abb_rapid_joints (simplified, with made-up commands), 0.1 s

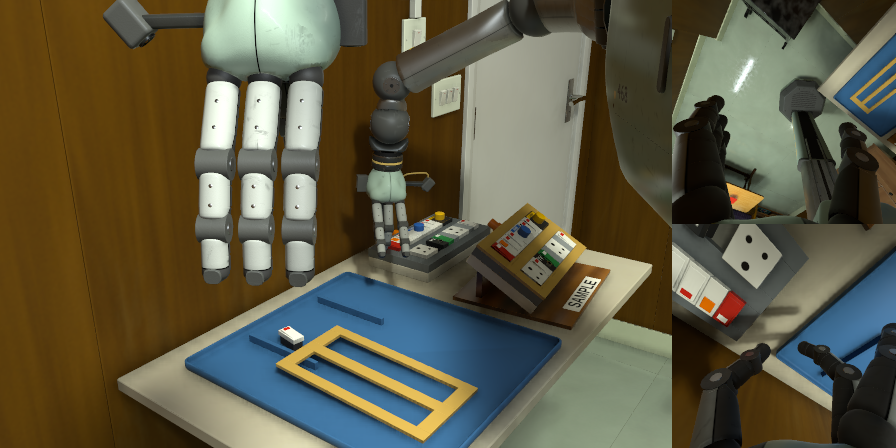R joints 81 83 -109 82 -58 4 -16, 406 -617 92, 6 3 -100, -27 96 1, 31, tips 0 -25 145, 23 102 129, 0 24 147, -23 103 129. L joints -26 136 49 124 -74 40 -110, 418 245 457, 0 0 -100, 0 -100 0, 126, tips 0 76 145, 23 -74 147, 0 -74 147, -23 -74 147. Torso joints 891. Base. Camera 332 641 598, 12 -93 -35, -99 -12 -2
T_ROB_R: MoveAbsJ [80.6,83.3,-108.9,81.9,-58.0,4.2,-16.2], v10, fine, tool0;
T_ROB_R: g_MoveTo 31.2;
T_ROB_R: Set_thumb [0.0,-25.1,145.1];
T_ROB_R: Set_index [23.0,102.3,129.3];
T_ROB_R: Set_middle [0.0,23.8,146.5];
T_ROB_R: Set_ring [-23.0,102.5,129.3];
T_ROB_L: MoveAbsJ [-25.8,136.5,49.4,124.0,-74.0,40.2,-110.0], v10, fine, tool0;
T_ROB_L: g_MoveTo 126.1;
T_ROB_L: Set_thumb [0.0,75.7,144.9];
T_ROB_L: Set_index [23.0,-74.1,146.5];
T_ROB_L: Set_middle [0.0,-74.1,146.5];
T_ROB_L: Set_ring [-23.0,-74.1,146.5];
Set_torso [891.0];
Set_base [0.0,0.0,0.0];

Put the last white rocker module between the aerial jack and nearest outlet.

T_ROB_R: MoveAbsJ [81.3,79.9,-108.8,86.4,-57.5,0.7,2.0], v400, fine, tool0;
T_ROB_R: g_MoveTo 31.3;
T_ROB_R: Set_thumb [0.0,-25.4,145.1];
T_ROB_R: Set_index [23.0,102.8,129.7];
T_ROB_R: Set_middle [0.0,23.4,146.4];
T_ROB_R: Set_ring [-23.0,102.0,129.7];
T_ROB_L: MoveAbsJ [-25.8,136.6,49.5,124.0,-74.0,40.3,-110.0], v10, fine, tool0;
Set_base [-0.1,0.0,0.0];
